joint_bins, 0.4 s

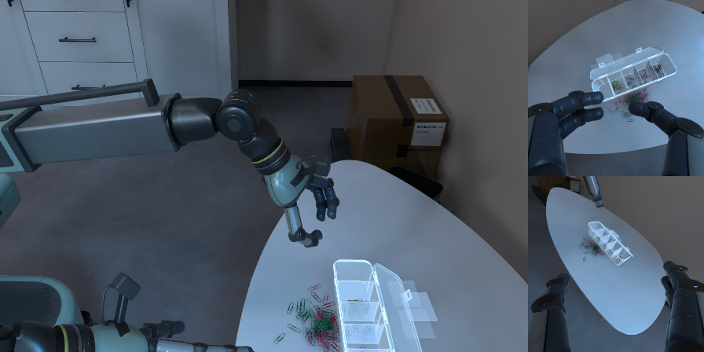R joints 20 102 47 47 -64 4, 662 -220 646, 75 43 -50, 65 -63 43, 126, tips 0 -75 146, 12 74 147, -12 74 147. L joints -11 103 252 0 -68 75, 832 24 620, 57 -10 -82, -38 -91 -15, 31, tips 0 25 130, 12 -23 130, -12 -23 131. Torso joints 160. Camera 743 -559 1144, -2 81 -58, 100 2 0

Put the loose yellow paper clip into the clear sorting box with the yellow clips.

done
